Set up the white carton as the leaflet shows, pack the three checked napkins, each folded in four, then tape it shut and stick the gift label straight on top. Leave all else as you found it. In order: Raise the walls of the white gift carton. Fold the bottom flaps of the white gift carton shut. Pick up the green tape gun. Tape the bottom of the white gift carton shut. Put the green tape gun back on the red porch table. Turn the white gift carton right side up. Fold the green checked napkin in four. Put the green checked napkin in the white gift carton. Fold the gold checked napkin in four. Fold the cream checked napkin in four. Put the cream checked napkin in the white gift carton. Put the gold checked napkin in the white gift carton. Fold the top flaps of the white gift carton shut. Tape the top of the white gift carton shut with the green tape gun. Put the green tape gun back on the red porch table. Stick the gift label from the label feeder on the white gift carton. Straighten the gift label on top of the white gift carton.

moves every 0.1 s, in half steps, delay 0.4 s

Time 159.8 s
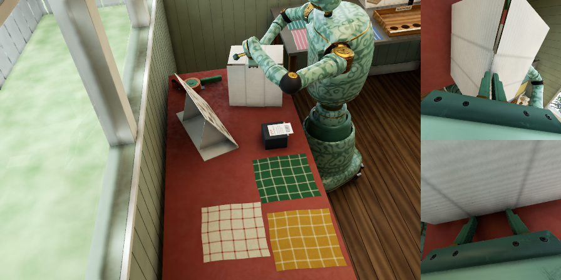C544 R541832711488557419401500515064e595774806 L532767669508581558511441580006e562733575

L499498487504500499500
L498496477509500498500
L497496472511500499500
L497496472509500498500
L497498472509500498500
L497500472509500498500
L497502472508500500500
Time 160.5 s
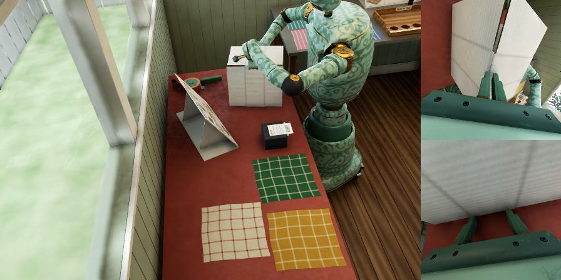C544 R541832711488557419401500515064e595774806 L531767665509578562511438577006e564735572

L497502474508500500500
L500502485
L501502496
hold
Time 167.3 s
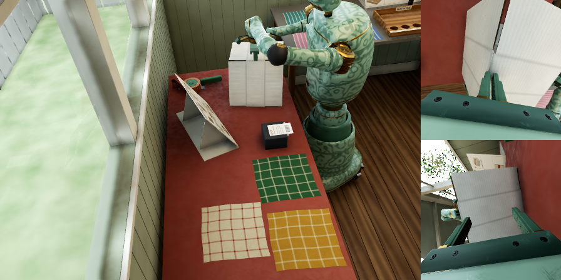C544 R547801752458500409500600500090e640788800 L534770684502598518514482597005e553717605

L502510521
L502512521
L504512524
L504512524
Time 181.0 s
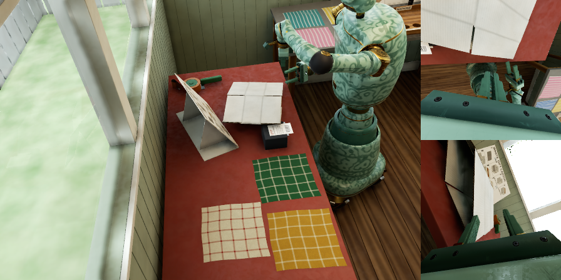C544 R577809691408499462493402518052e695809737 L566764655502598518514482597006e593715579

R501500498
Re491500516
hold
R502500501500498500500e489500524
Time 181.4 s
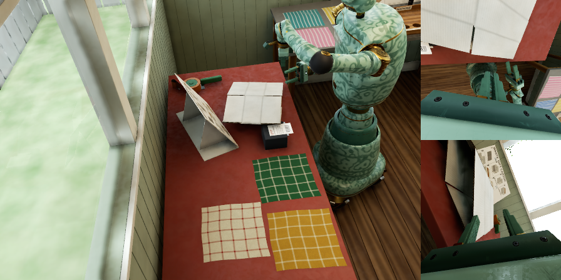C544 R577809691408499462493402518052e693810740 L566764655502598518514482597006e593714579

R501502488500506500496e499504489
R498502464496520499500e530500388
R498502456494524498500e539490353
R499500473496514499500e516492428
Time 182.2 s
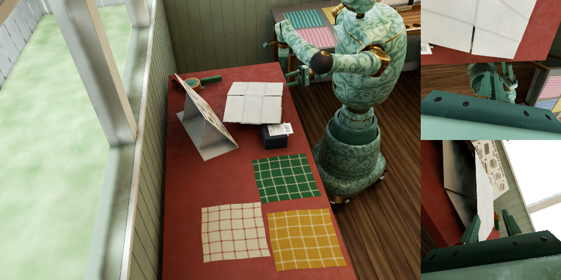C544 R576810684404499474495402521048e696809727 L566764655502598518514482597006e593715579

Re434514587
R499500502e425506583
R499502502e419500575
Re417496566
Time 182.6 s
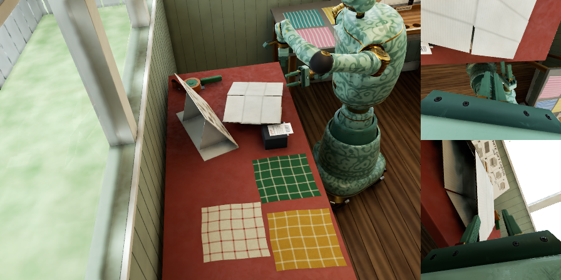C544 R576810684403500474495402521048e691812736 L566764655502598518514482597006e593714579

R499500502502500501500e413492558
Re411488550
Re409484541
R498500493501506498496e426492512
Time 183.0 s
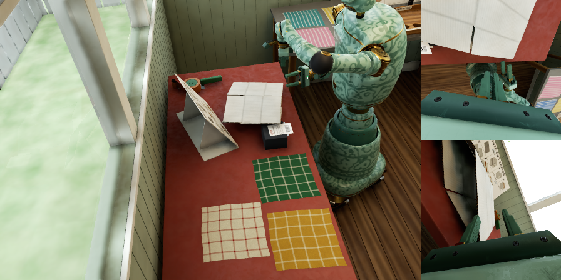C544 R576809684403499474495402522048e675813754 L566764655502598518514482597006e593714579

R496504470497518497500e472522446
R496504449494528498500e510544393
R495502443492530498500e517538382
R492500446492528498500e514526385
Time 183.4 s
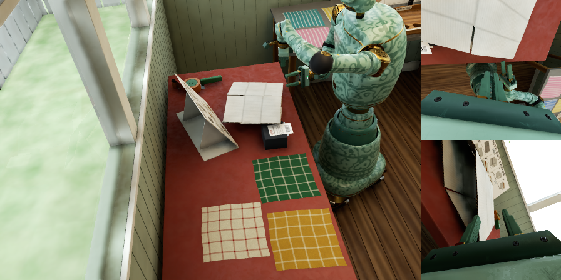C544 R576809684403499475495402521048e656811766 L566764655502598518514482597006e593715579

R489502449492524498500
R489502449492524498500
R491502450492524498500e498500398
R494502455492522498500e486494417
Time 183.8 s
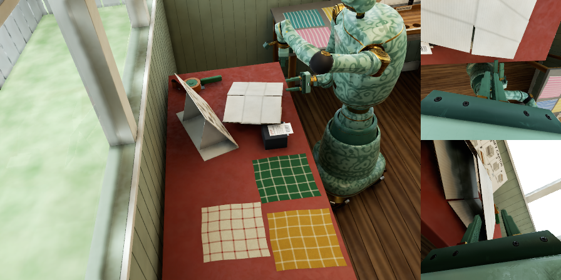C544 R575810674400500494499404527044e653817748 L566764655502598518514482597006e593714579

R496500476496512499500
hold
hold
hold
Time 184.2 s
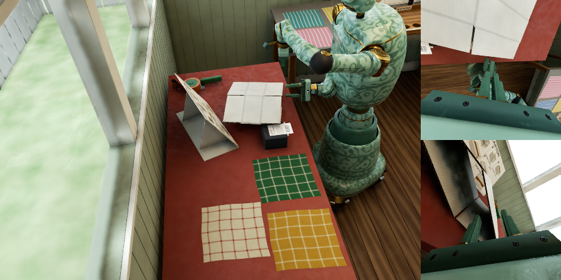C544 R572811662401501513503405532044e654819724 L566764655502598518514482597006e593714579

R501500498
hold
hold
hold
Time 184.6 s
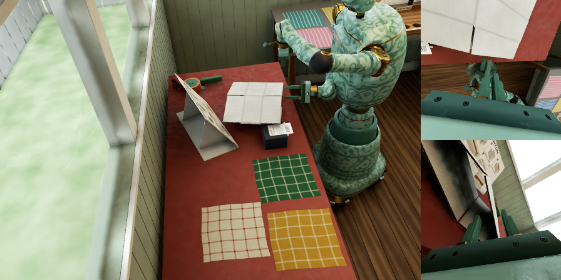C544 R572811661401502517504406533044e653818718 L566764655502598518514482597006e593714579

hold
R484498504
R467498507499500502497
R460500508
R463498506
R465498507
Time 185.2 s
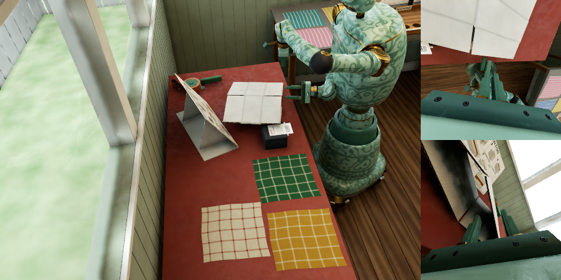C544 R572811661401502516504406533044e653818718 L566764655502598518514482597006e593714579

R462498508
R462498508
R467498507
R481500503
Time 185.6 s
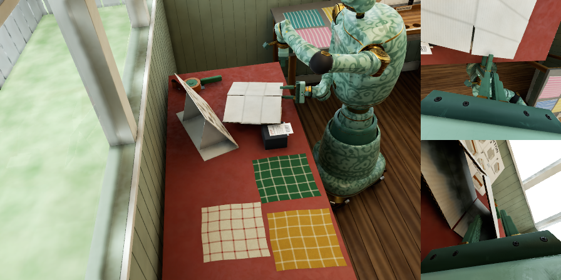C544 R564811662401501517505406533041e648818718 L566764655502598518514482597006e593714579

R494498500
hold
hold
hold
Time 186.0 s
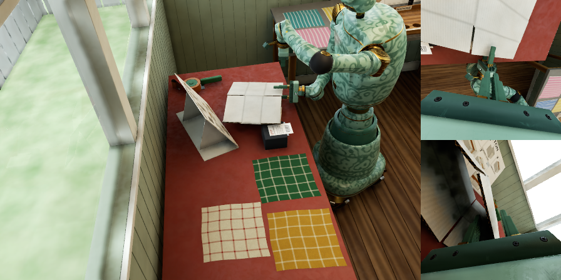C544 R556811664401501516504406533041e643817719 L566764655502598518514482597006e593714579

hold
hold
R504498501
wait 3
R500500500500500500460
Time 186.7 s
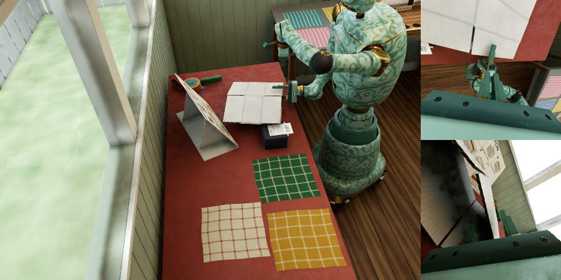C544 R555811664401501516504406533041e642817718 L566764655502598518514482597006e593714579

R500500500500500500460
R500498500500500500461
hold
hold
R502500501500500500500
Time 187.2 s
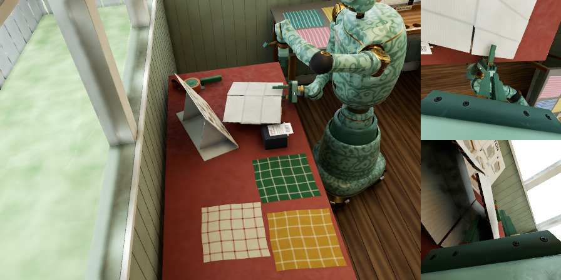C544 R555811664401501516504406533023e643817719 L566764655502598518514482597006e593714579

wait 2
R503494505494500500500 L524502488502496507513
R503490511487500503500 L546504478505492512526
R505490512485500502500 L555504474507492512500
R505490512485500502500e500502515 L555506474507492512513
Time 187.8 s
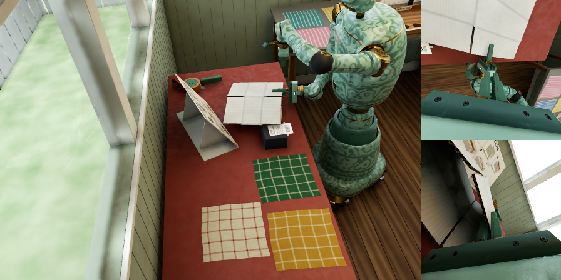C544 R555811664401501516504406533003e643817719 L566764655502598518514482597006e593714579

R503490513485500502500e500502515 L553506475506490514500
R503490513484500504500 L548504476505490512500
R504488516482500503500 L532502484503496505500
R503486518482498503500 L512500495502500501500
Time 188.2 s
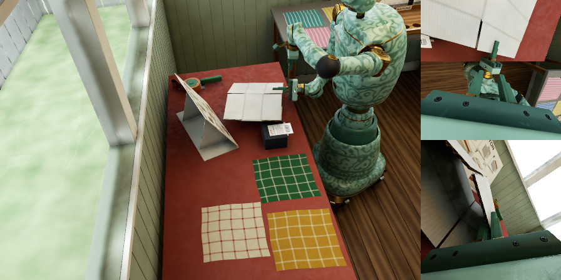C544 R556809666401502516505410542003e644817720 L575765651492597522511479597044e598714570

R503486519482498503500 L499500502500500500500
R503484519482500503500 L499500502
R505484520482500503500
R505484520484500504500
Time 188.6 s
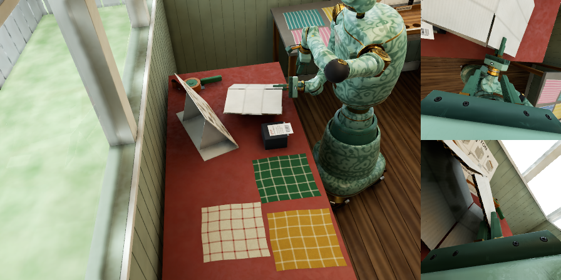C544 R556807669401501515507416554003e644818723 L584766646484596525507476597045e604714562

R506482524480500505500
R506478531478498504500
R505478535476496504500
R504480537476498504500
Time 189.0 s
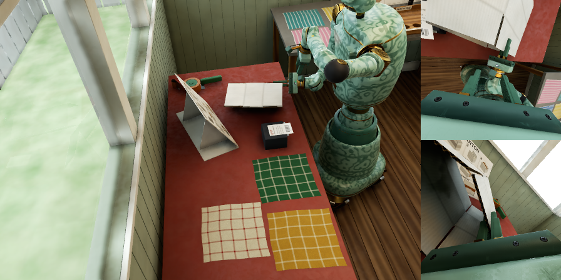C544 R557804673401501513508424565003e646818727 L584766647484596525507476597045e604714562

R505480535476498504500
R505482535475498501500e508498529
R502484538475500501500
R502488538475500501500
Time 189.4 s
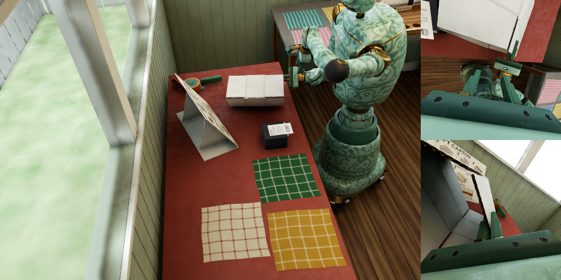C544 R558799680401500511509436577003e649819732 L584766647484596525507476597045e604714562

R502488538475500501500
R501490540475500501500
R499492541475500501500
R499492541475500499500
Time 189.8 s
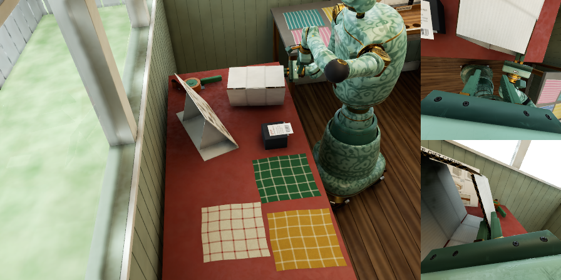C544 R559794688400499510509452587003e651818739 L584766647484596525507476597045e604714562

R501496540475498499500
R501500540475500499500
R499502541475500499500e517492530
R499504541475500499500e514492531
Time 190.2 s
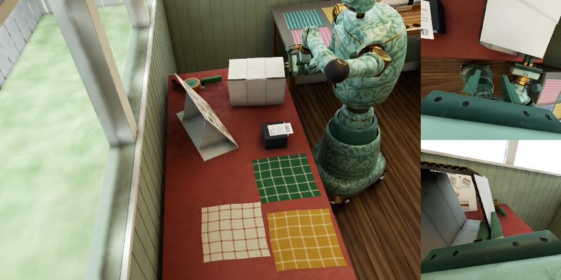C544 R560791697400499508508469595003e655818744 L584766647484596525507476597045e604714562

R498504543475500499500
R497504539478500498500
R497506524488500499500
hold
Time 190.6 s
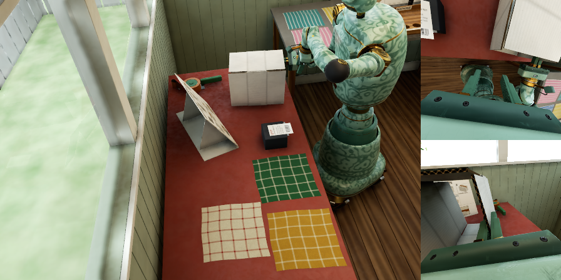C544 R560789705400499507507487599003e659816751 L584766647484596525507476597045e604714562

R498506501501502498500
hold
R496506501 L498504501499500502500
R489506501 L484524504493496510500
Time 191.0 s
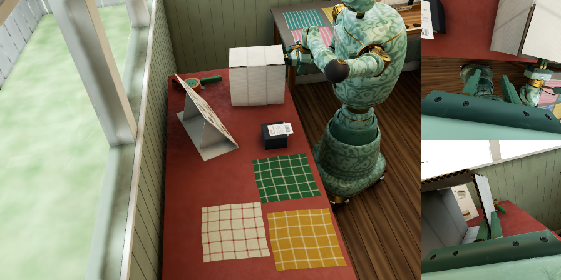C544 R560789712400499506506501600003e662815756 L584766647484596525507476597045e604714562

R481506503 L474544505488492520503
R477506502 L467552507487490523500
R477506502 L467554507487490525500
R477506502 L467552507487492525500
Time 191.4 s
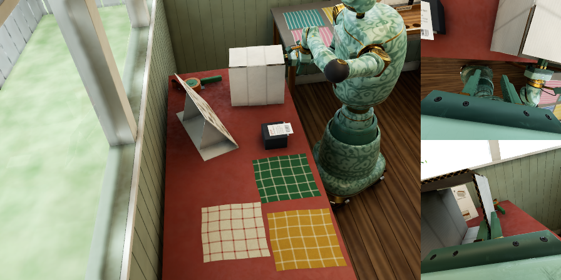C544 R560789712400499507507501600003e662815756 L583767647482595524507477597045e604714562

R477506502 L467552507487490525500
R477506502 L467552507485490525500
R477506502 L467552505485490525503
R477506502 L467552505487490525500e469526560
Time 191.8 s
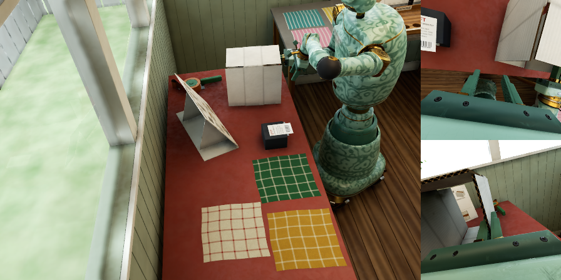C544 R556789712400499507507501600003e659815755 L576779648464593512503488599048e598715569

R479506500 L469546506489492526500
R487506501 L477526508492496527500
R494506500 L486506513498502530500
L492496514500504531500
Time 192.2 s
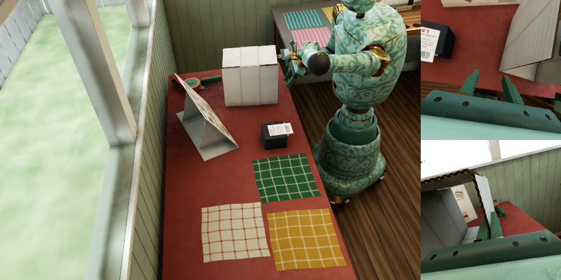C544 R551789712400499507507500600003e655815755 L569790650447585499497499600051e591717581

L490494512500504529500
L490494512500504529500e489522524
L492494514501506532500e487546517
L493496517501506532500e485578500
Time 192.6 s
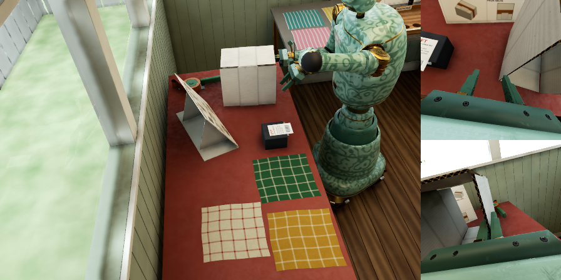C544 R549789712400499507507500600003e653815754 L564795652430572495495503600051e587721592

L494494515502504530500e493620481
L492492512501504532500e501626475
L490494512501504532500e508604486
L492494512500504531500e511578497
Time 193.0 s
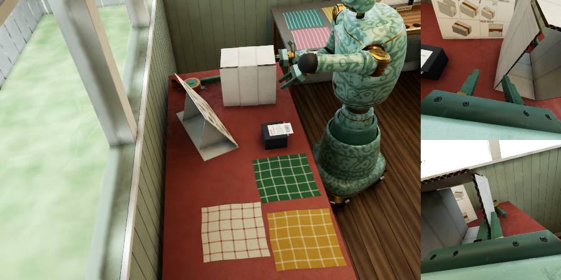C544 R549789712400499507507501600003e653815754 L562793655416554498499501600051e584726598

L494492513500504531500e510562501
L494494513501504532500e509550505
L494494513501504532500e509542507
L496492513500506531500e509536507
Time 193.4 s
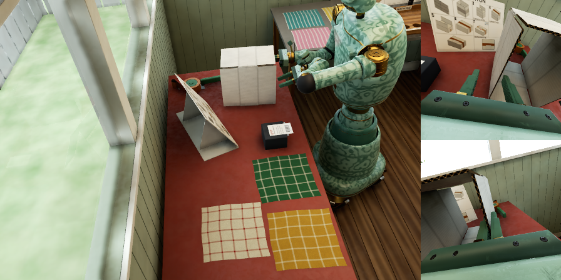C544 R549789712400499507507500600003e653815754 L561792658406534501502500600051e584750594

L499492512500506529500e509530507
L498496508501502517500e505518504
hold
hold
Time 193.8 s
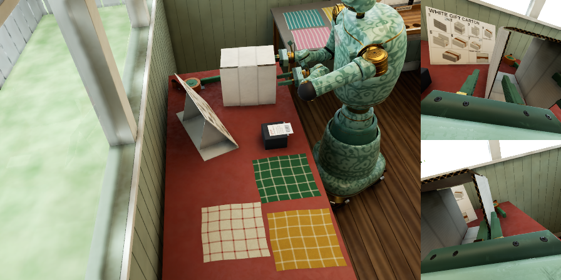C544 R549789712400499507507500600003e653815754 L560790661401511505505500600051e586762595

hold
L487500503500500500494
L473500507499502502489e496488501
L468500510e498490499
L469500508500500500492e498492501
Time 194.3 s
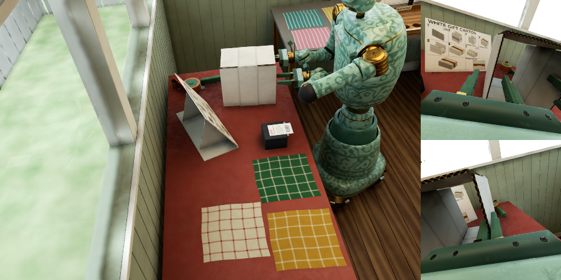C544 R549789712400499507507500600003e653815754 L560790662400500506506500600051e587766596

L469500506e497490497
L468500503498500499492e498492493
L466500501e500494492
L468500501e500496492
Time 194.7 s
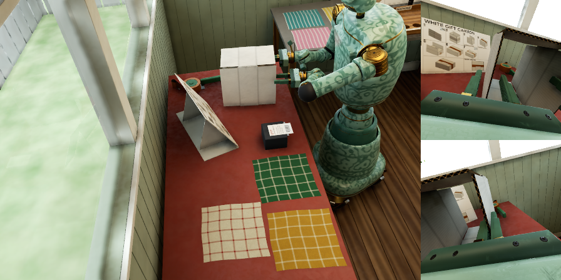C544 R549789712400499507507501600003e653815754 L555790664400499507507501600040e587764596

L481500501e499498496
hold
hold
hold
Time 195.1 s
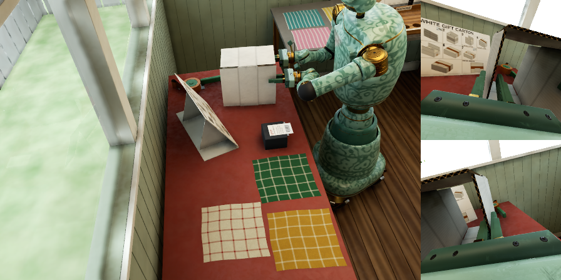C544 R549789712400499507507501600003e653815754 L548790664400499506506501600024e586763596

L500500500501500498476
hold
hold
L501500504500502500500
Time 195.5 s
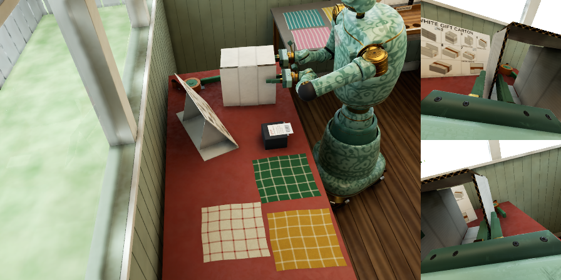C544 R549789712400499507507500600003e653815754 L545790664400499507507501600024e586763595

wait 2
Re482490526
Re455474556
Re441462570
Re435454569
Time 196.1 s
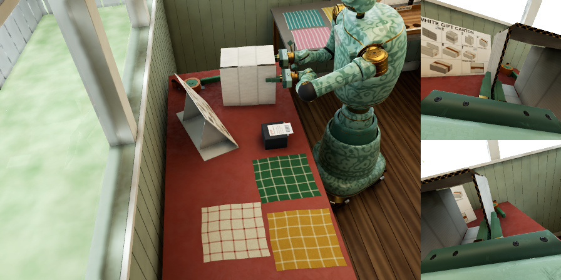C544 R549789713400499508508501600003e653815754 L545790664400500506506501600003e586763595

R499506498e434450563
Re435446554
R498506499502498499500e437444547
Re438444536
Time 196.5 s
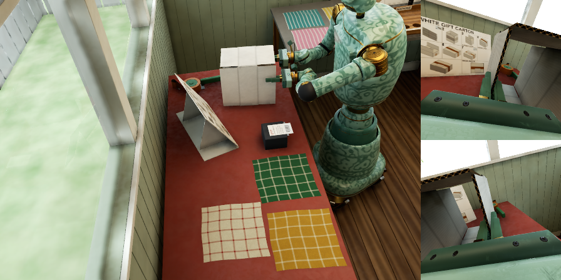C544 R549789713400499508508501600003e645811763 L545790664400500506506501600003e586763595

Re439442531
Re442442523
Re443442517
R498506501e446442514
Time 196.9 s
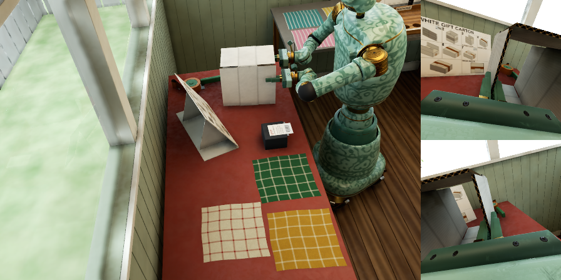C544 R549789712400500508508501600003e632800774 L545790664400500506506501600003e586763595

R496506501502500501500e448444508
Re449444502
R496504501e451442497 L501500502
R493494502502500494500e447432497 L498488501499502496500
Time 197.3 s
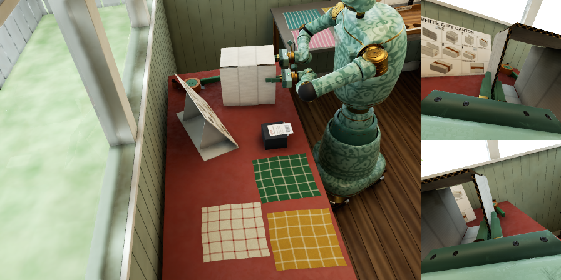C544 R549789712400500507507501600003e619788779 L545790664400500506506501600003e586763595

R487474501501500488500e470450504 L492470500499502487500e499482481
R488456499501500484500e484464506 L490454499498502485500e498476477
R488446499499500483500 L490450497498502485500e496464484
R486450498498500485500 L488450499498500485500e494456486
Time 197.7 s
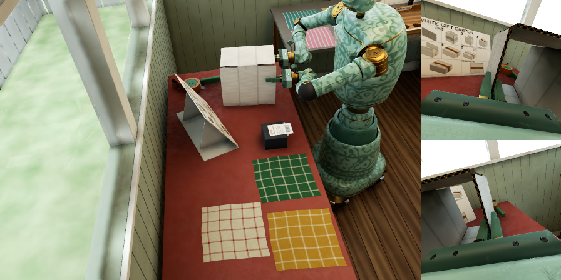C544 R549789712400499507507501600003e609777780 L545790664400499506506501600003e586763595

R485450500498502485500 L486450498497500487500e495454488
R487452501499502483500 L488454499498502485500
R490462499499500481500 L490460499501500484500
R489468501499500481500 L492468500499500483500
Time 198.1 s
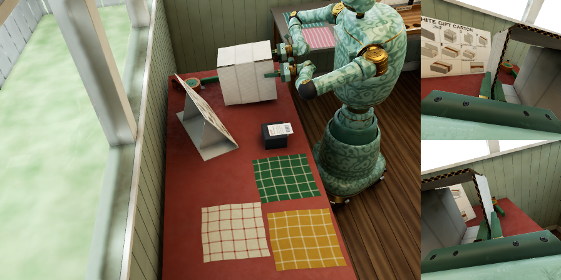C544 R546781712401512506507501600003e604768781 L543782664401512507507501600003e586757591

R489468501499500481500 L491470502499500483500
R489468501499500481500 L491470502499500483500
R492468500499500481500 L492468500499500483500e501460498
R492468500499500481500 L492468500499500483500
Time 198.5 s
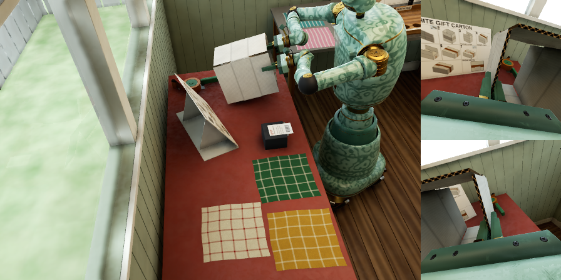C544 R543772712403525507507501600003e602761781 L540772664404526507507501600003e585747589

R491468502497500481500 L491468502499500483500
R491474502497500481500 L493474502499500483500
R493482502499498481500 L497482503499498483500
R493488502499498481500 L499488504500498485500
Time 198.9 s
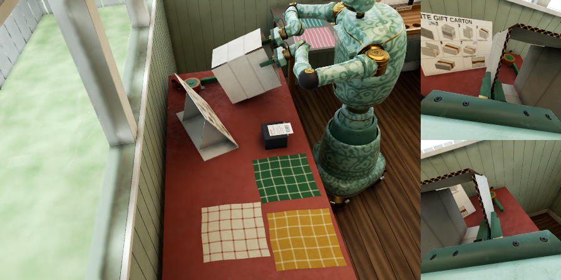C544 R541765712408540506507500600003e599755780 L538766664409540506507500600003e585739589

R493490502499498483500 L501490504500498485500
R496492501499496483500 L501488502500498485500
R496490501499496483500 L501488502500498485500
R495490503499496481500 L501490504501496484500
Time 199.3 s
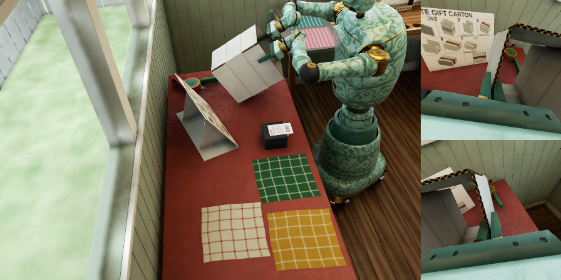C544 R538760713416553505506500600003e597748779 L536760665416554505506500600003e585733589

R495490503499496481500 L501490504501496484500
R493490502499496483500 L501490504500498485500
R496490501499496483500 L501490502500498485500
R496492501499496481500 L501492502501498484500
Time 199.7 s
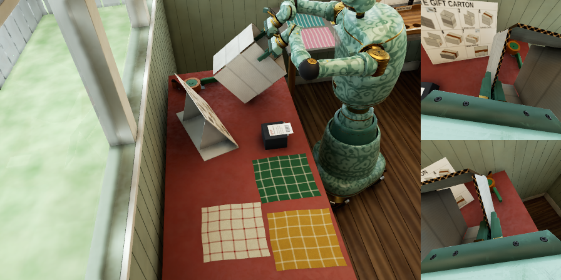C544 R537758713423564503504500600003e596745779 L536758665424564503504500600003e585729592

R494498500499496481500 L501498502501496484500
R494502500499496483500 L501502502500496485500
R494504498501496484500 L502504501502496486500
R494504498501496482500 L502502501502496484500
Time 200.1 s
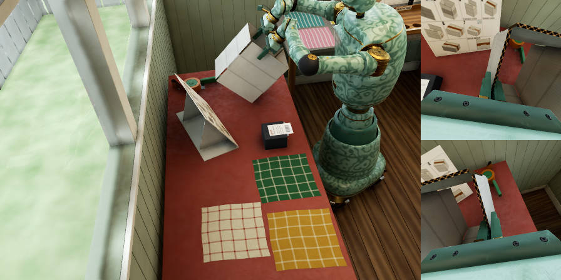C544 R535756714433574501501500600003e595741777 L536757666433574501501500600003e585726595

R494504498499496481500 L502502501501496484500
R494504500499496481500 L501502502502496484500
R496502501501496484500 L503502503502496484500
R496502499501496484500 L503502503502496486500
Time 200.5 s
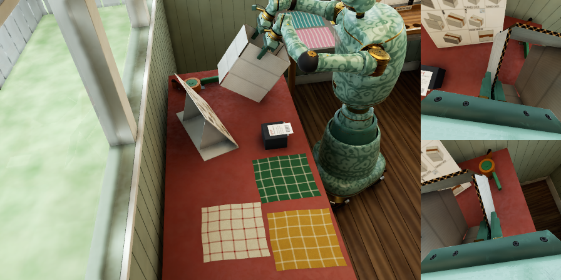C544 R533757714444583499497499600003e594739775 L536757666444583499498500600003e585724598

R494502498501496484500 L502502501502496486500
R494506498499496481500 L502506501501496484500
R494514498501496482500 L500514500502498484500
R492518498501496482500 L498518499502498484500
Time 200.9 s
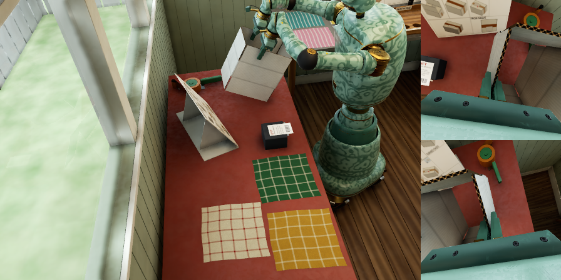C544 R532758715457590498494499600003e592737772 L536758666457590498494500600003e585723601

R493518496501496482500 L499518498502496484500
R495518496501496482500 L501518498502496484500
R495518496503498482500 L500518500502498484500
R495518496503498482500 L500518500502498484500
